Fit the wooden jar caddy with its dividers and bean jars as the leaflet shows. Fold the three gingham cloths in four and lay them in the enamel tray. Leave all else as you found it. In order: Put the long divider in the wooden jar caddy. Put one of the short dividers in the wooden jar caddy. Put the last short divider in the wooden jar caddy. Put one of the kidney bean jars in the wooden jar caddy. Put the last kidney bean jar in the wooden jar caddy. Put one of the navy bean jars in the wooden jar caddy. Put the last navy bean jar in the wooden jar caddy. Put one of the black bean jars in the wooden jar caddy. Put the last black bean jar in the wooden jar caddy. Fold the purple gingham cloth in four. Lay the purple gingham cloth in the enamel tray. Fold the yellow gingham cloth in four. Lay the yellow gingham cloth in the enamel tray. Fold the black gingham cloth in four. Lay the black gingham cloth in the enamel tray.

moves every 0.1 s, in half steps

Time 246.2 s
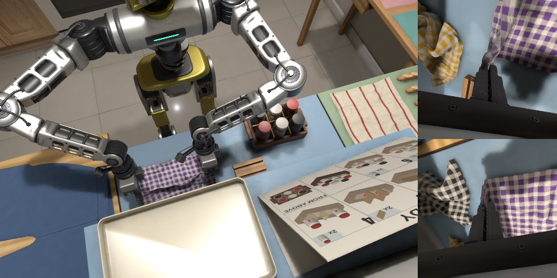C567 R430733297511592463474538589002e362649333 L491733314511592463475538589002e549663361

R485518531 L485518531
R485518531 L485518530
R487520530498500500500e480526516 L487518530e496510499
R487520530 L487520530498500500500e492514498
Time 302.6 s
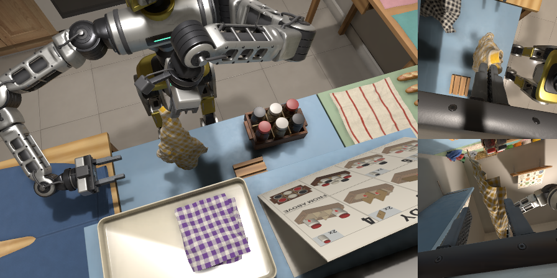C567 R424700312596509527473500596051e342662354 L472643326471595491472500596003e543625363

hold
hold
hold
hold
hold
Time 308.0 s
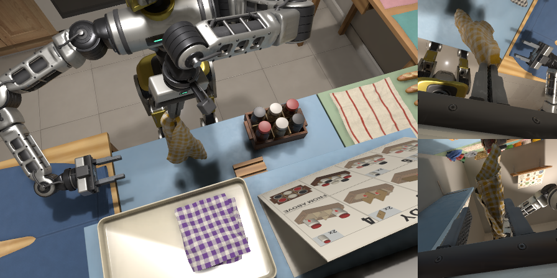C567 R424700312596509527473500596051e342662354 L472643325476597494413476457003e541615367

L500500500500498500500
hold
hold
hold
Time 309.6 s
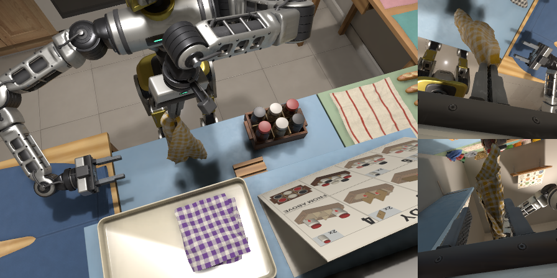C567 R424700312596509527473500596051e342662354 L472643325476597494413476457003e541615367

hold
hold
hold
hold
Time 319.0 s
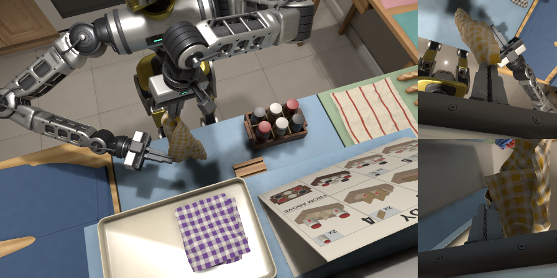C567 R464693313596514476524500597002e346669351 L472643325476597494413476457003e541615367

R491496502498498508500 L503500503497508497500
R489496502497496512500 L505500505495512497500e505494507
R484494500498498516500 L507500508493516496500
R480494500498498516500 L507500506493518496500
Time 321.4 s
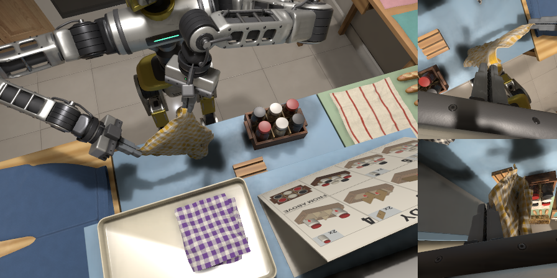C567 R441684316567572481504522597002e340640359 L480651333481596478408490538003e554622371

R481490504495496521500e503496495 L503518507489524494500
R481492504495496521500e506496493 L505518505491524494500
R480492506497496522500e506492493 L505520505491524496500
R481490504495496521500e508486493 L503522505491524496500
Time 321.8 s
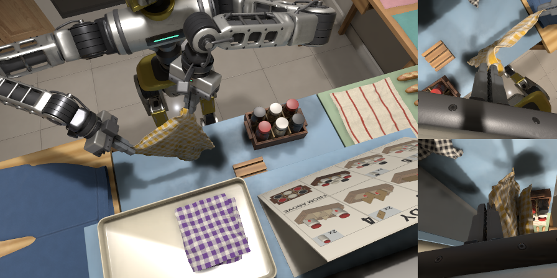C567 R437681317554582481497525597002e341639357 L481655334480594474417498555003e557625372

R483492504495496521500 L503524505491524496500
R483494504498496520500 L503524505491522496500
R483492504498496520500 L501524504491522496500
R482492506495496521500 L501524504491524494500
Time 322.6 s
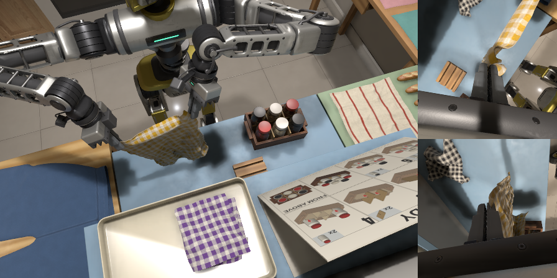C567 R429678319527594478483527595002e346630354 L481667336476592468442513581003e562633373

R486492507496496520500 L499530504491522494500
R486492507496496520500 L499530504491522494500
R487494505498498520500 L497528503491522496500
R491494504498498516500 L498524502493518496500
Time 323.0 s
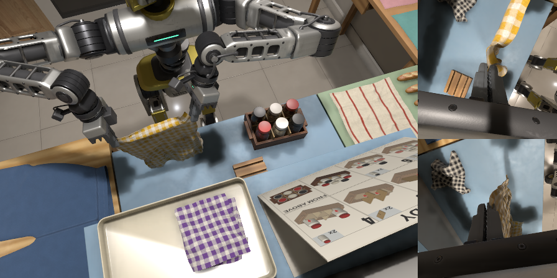C567 R426676321513596476476526594002e349625353 L481673337474590466458521588003e564637374

R493496505497498512500 L498516502495512497500
R495498503498498508500 L498510502496508499500
hold
R500500500
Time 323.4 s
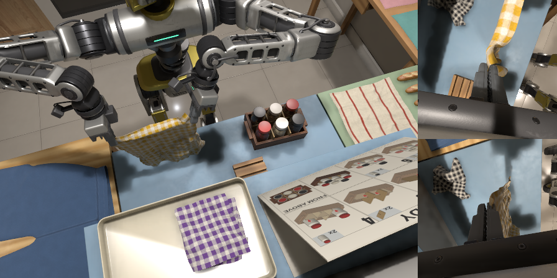C567 R425676321507597475474526593002e351622352 L480676337472589465464524590003e565638374

hold
hold
hold
hold
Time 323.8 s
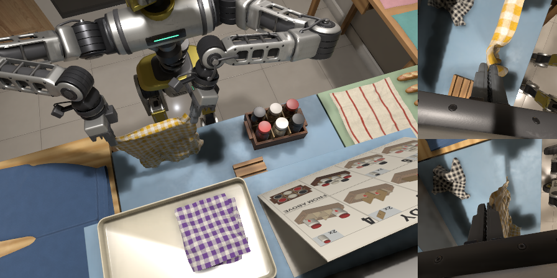C567 R425676321507597475474526593002e351623352 L480676337472589465464524590003e565638374

hold
hold
hold
hold
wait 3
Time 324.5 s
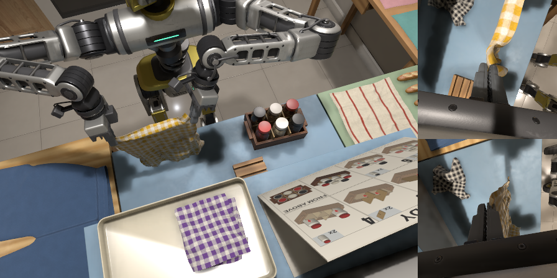C567 R425676321507597475474526593002e351623352 L480676337472589465464524590003e565638374

hold
hold
hold
R500502502 L502506500
R500506502 L502512502500502498500
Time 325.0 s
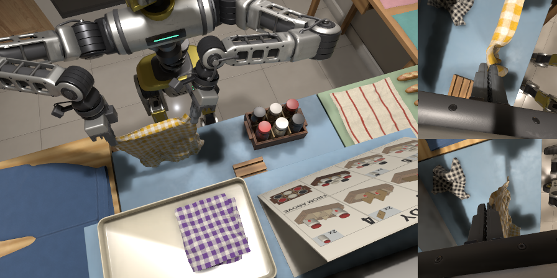C567 R425676322507597475474526593002e351623352 L481677337472590465464524590003e565639374

R500512502 L501518504
R499516504e500498502 L501526504501500496500
R499520506 L503532505
R499520506 L503532507501500496500
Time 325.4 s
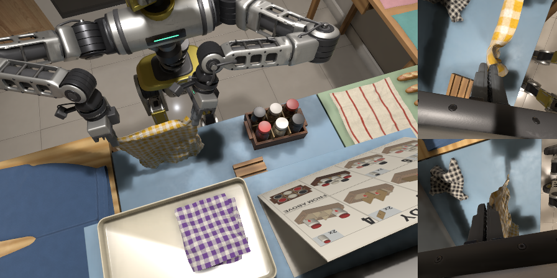C567 R425680322507597475474526593002e351623352 L481683338474590465465524590003e565641374

R499526506 L503534505
R497528503 L502534502503500497500
R500530500 L502534500503500497500
R501532496 L503534497501500494500
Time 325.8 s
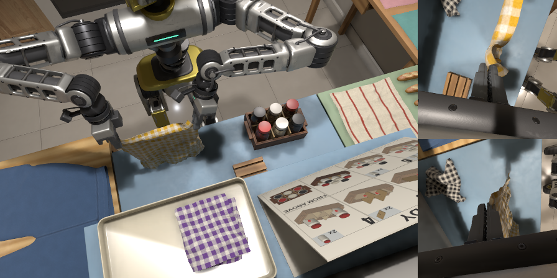C567 R425686323507597475474526593002e350625351 L481690339477591467465524591003e565644373

R502532490500498502500e502520484 L504532493
R503530486 L505530487501500496500
R504528482498500500500 L506528483499500496500
R505526479 L507526479499500494500
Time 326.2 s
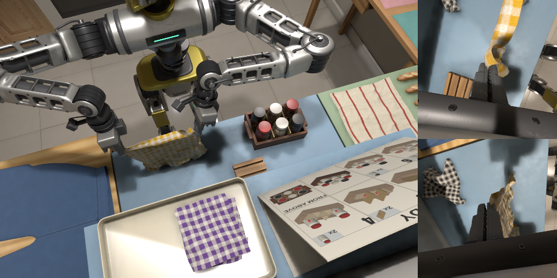C567 R426693320507596475473526593002e352628348 L482697336480592467466525591003e564648371

R505524477498500500500 L507524477499500496500
R506524475496500499500e507512485 L507524477499500496500
R508522475e508520483 L510524475499500496500
R507522477498500500500 L510524475499498496500
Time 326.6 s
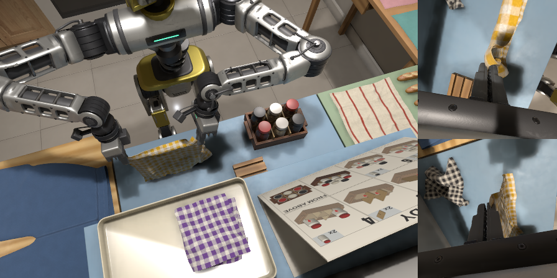C567 R427698314508596473473528592002e354631344 L484703330483593466467527590003e562650370

R507522477498500500500 L508522475497498495500
R506522475496500499500 L508522475
R506524475 L507522477498500498500
R506522475 L508522475498500498500
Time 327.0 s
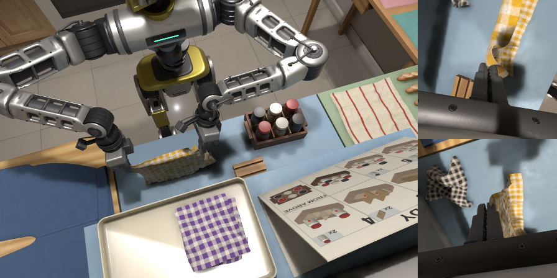C567 R429704309508596472473530592002e356633341 L485707325485592465467529590003e561653369

R508522475498500500500 L510522475498500498500e495504495
R508522475496500499500 L510522475498500498500
R506522475 L508522475497500497500
R506522475498500500500 L508524475
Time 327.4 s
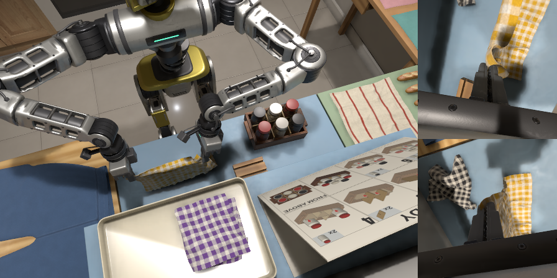C567 R430709303509595470474531591002e359635338 L487713319486592463467531589003e560654368

R508522475 L508522475498498498500
R506522475496500501500 L508522475498498498500
R506522475 L508522475
R508522475498500500500 L508522475498500498500
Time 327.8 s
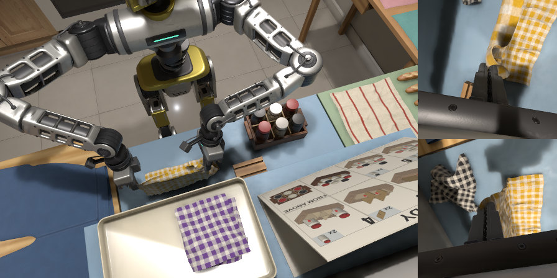C567 R432714297509594468474533591002e362636335 L488718313488592463467532589003e559657367

R508522475498500500500 L510522475497500497500
R505522477498500500500e506526489 L510522475
R505522477496500499500e508522490 L508522475498500498500
R506522475e510512490 L508522475498498498500
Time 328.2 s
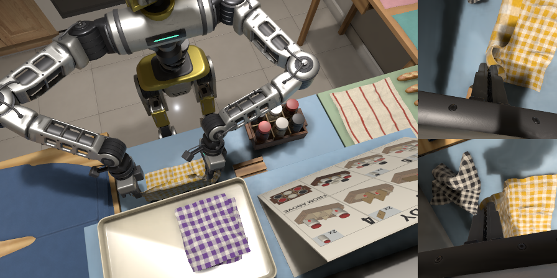C567 R434719292509594466474535590002e365640332 L490723308489592461467534588003e557660366

R508522475498500500500 L507522477498498498500
R508522475498500500500 L507522477498500498500
R506522475 L508522475497500497500
R506522475498500500500 L510522475
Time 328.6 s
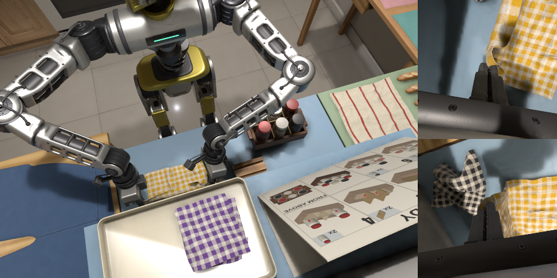C567 R435724286510593466474536590002e368643330 L492728302491591460467535588003e555662365

R507520477496500499500 L509520477
R505518479 L507518479498500498500
R503514484 L503514484
R502508490 L504508491
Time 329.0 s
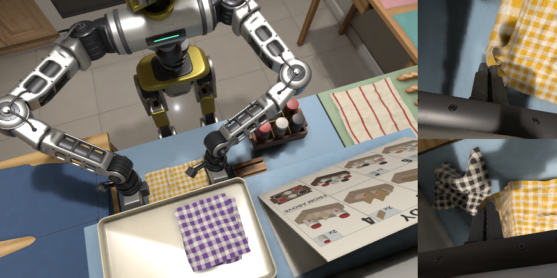C567 R436727282510593464474537589002e371645328 L493731298491591459468536587003e553665364

R501504494 L503504495
hold
hold
hold
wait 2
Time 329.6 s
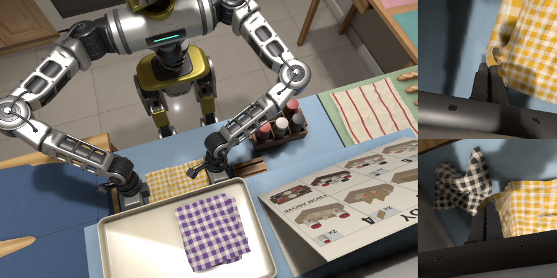C567 R437728282510593464474537589002e371646328 L493732298491591459468536587003e553665363

R497500505498500500500 L499498506
R495500511 L499498512498498498500
R496500520 L498500518
R494500525498500500500 L497500522499498496500e504490501
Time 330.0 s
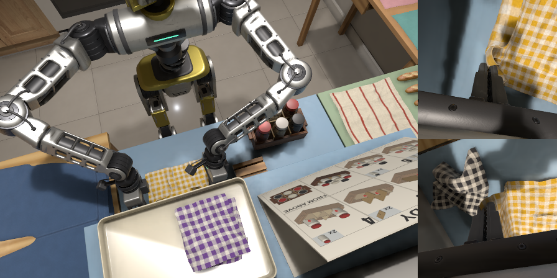C567 R436728285511592463474538589002e370646328 L492732301493591458467537587003e554665364

R494502527 L496502528
R493504531498500500500 L495502530499500496500
R493506533 L495504530499500496500
R493510531498500500500 L495506530501500496500
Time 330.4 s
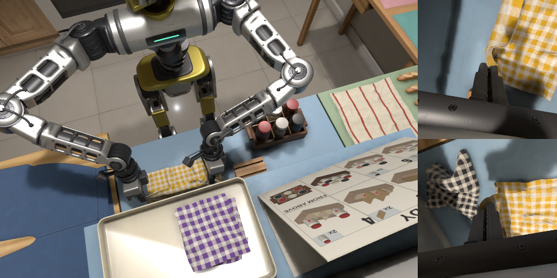C567 R435729292511592462475540588002e366646330 L491732307495590457468539586003e555664364

R494512529 L495510530501500496500
R494512529e495500503 L496512528499498496500
R494514529498500502500 L496512528499498496500
R494516529 L494512525501500496500
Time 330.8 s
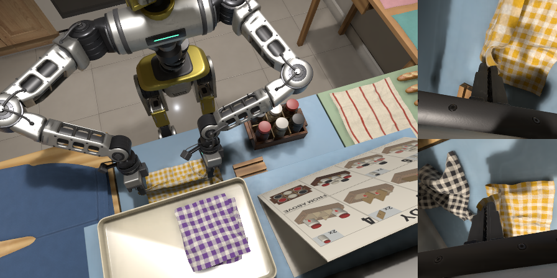C567 R433732298511591461474541588002e365647331 L490735313498590457468540586003e555665365

R492518529e486522507 L494514525501500496500
R492518527e484530509 L494516525499500496500
R494520525498500500500 L497518524
R495522523 L497520522500500498500
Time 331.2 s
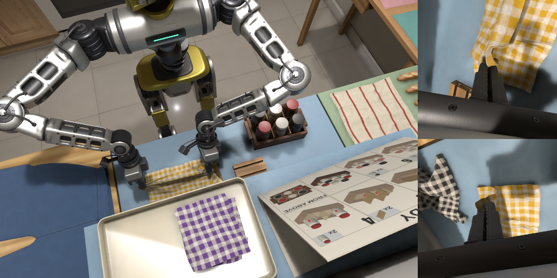C567 R432736305511591460475542587002e362653333 L489738319500590457469541586003e554668365

R494524525498500500500 L498520520501500496500
R495524523 L495520521499500496500
R495524521 L495522521499500496500
R496526520 L498522518
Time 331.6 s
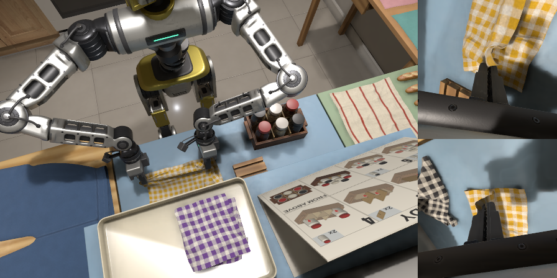C567 R431741309512591459475542587002e361656333 L488743323503590456471542586003e553671365

R496526520 L498524516500500498500
R496528520 L498524518500500498500
R494530517 L498524516
R495530515 L497526514500500498500
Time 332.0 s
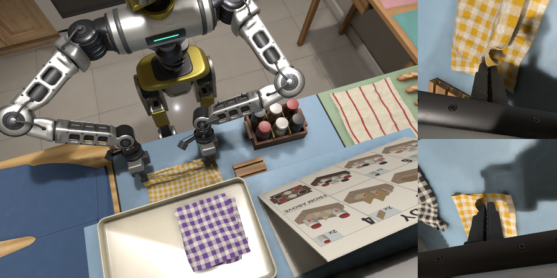C567 R430748314512591459475542587002e362660333 L488749327503590457471542586003e552674366

R497528514e499526504 L497524512
R497524512e497528505 L499520512e494508499
R496518507 L500516510
R497512505498500500500 L499510504500500498500
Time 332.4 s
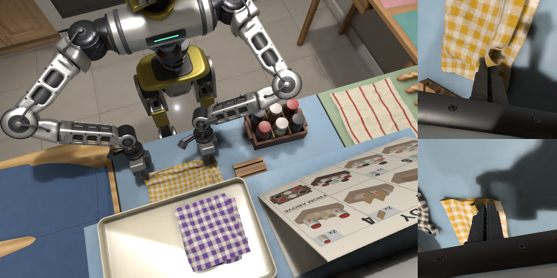C567 R430753316512591459475542587002e361665334 L487753329504590457471542586003e551677366

L502506502
R500502502 L502502500
hold
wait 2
R500500502 L500500502
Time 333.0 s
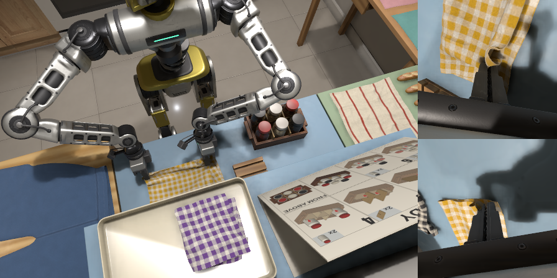C567 R430753316512590459475543587002e362666334 L487753329504590457472542586003e551677366

R499500504 L501500504
R496500509 L500500508
R495498511 L500500510
R495498511 L500500510
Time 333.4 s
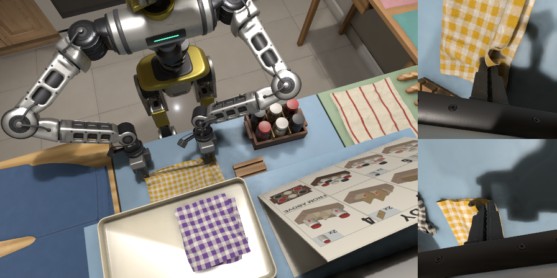C567 R429753318512590459475543587002e361666335 L487753331504590457472542586003e551678366

R495500511502502502500 L500500510
R495500511 L500500508
R498500508 L501500506
hold
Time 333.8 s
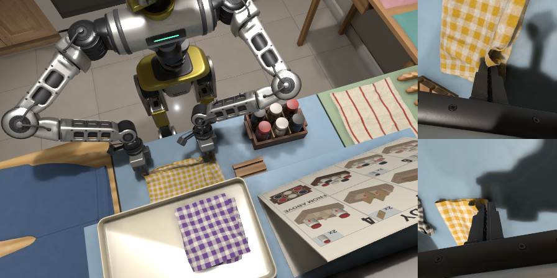C567 R429753320511591459475542587002e361667335 L487753333504590457472542586003e551678366

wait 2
L502500500
R498500502500500500517 L502500500500500500516
R497498503 L502500502
R498496508500498500515 L499496504500500500514
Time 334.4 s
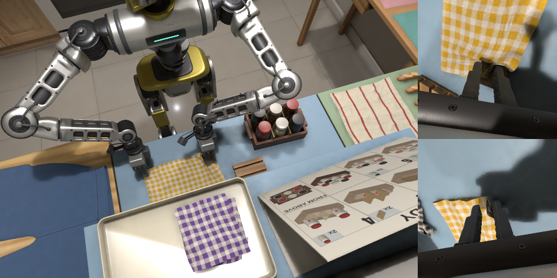C567 R428753321511591460475542587019e360667336 L487753333504590457471542586019e552678367

R498496508 L499496504
R499496506498500500507 L497494503500500500506
R499496506
R499494506500500498508 L500496502500500500505
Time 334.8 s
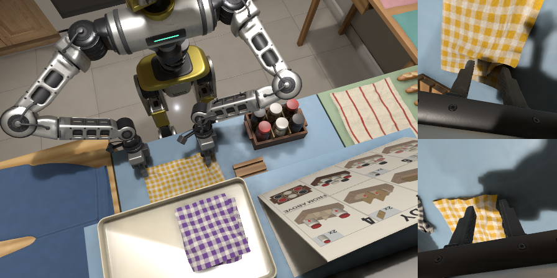C567 R428752322511590459475543587037e359667336 L487752334504590457471542586040e552678366

R498494508 L500496502
hold
hold
R500500500 L500500500
hold
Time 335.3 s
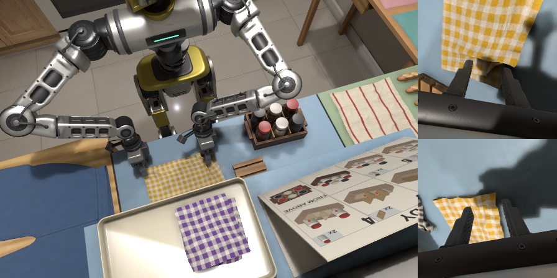C567 R428751323512591459475543587045e358667337 L487752334504590457471542586045e552678366

hold
R500490502502500502500 L500496502
R499478504503498503503 L500494502
R501464504503496503500 L500490502502500498500
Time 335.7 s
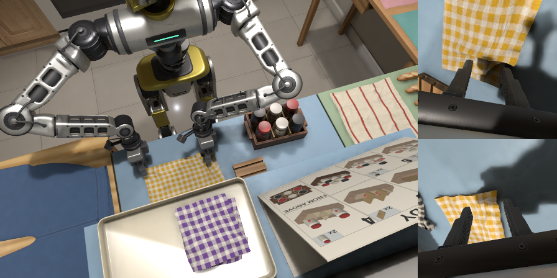C567 R428748324511591461474541587048e358665337 L487751334505590457471542586045e552677366

R503456507505496503500 L500484502502500498503
R508456502507492506500e504468493 L498482502502500498500
R513462497507484508504e511468488 L500482502505500497500
R517472496506476510500e513474487 L500482502
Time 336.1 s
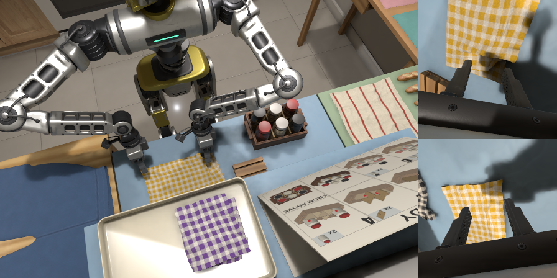C567 R430739324510594466464535586052e358659336 L486747335506591460472540587048e551675365

R515480495506472510500e515474487 L499480504502500498500
R516484493508472510500e518474485 L501480504503500497500
R518484492508472512504e520478482 L500482502503500497500
R521484490506470511500 L502482500503500497500
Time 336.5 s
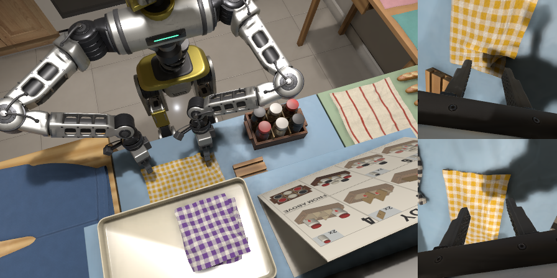C567 R434735323509596474443527577056e362653333 L486742335508592462473539588048e551673364

R521486490506470510500 L504480501503500497503
R523486491508472510500 L504480501502500498500
R525488491508470512504 L504482501502500498500
R525490491506470511500 L508482500504500499500
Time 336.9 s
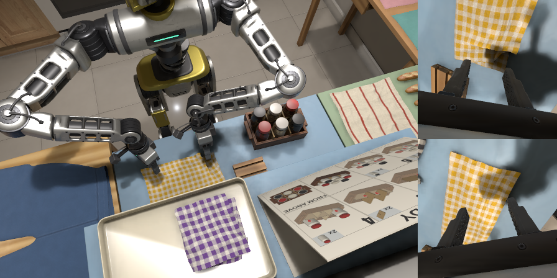C567 R439732320506598481424517563060e369649329 L487738336510593464474538589051e552670364

R525492491506470510500 L508482500504500499500
R524494493507470508500 L508482500
R524496493505470505500 L509484498502500500500
R524498493503470503500 L511484498
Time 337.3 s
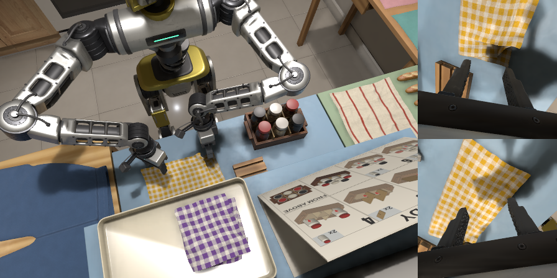C567 R444731319505599486411510544060e375647326 L490734335510593466474536590051e554667364

R524500495505468503500e529488490 L513486499502500500500
R524502495505468505500e533490489 L513486497504500501500
R526502493505470505500 L513486497
R528504496505470503500 L513486497502500500500
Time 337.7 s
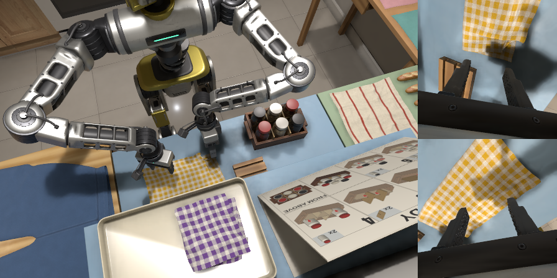C567 R450731318504600491403506522060e382646323 L492731335509594467474534590051e556665366

R528504496505468503500 L513486497
R528506496505468503500 L513486497502500500500
R528506496505468503500 L513486497502500500500
R526504495505468505500 L513486497502500500500
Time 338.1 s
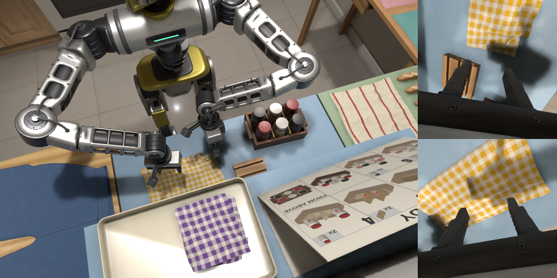C567 R456733317503600496400502497060e388647321 L495728334509595469474533591051e559662368

R526504495503470505500 L515488497502500500500
R526504495503472503500 L515488497502500500500e509482506
R521504497503474503500 L511488496502500500500e511486506
R515502497503480503500 L507492497502500500500e509494506
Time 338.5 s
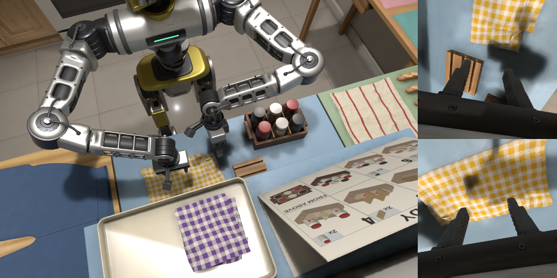C567 R461733316500600499403500477060e395648320 L498725333508595470474531591051e561659369

R511502498502488502500 L506496499
R506502499502494500500
hold
hold
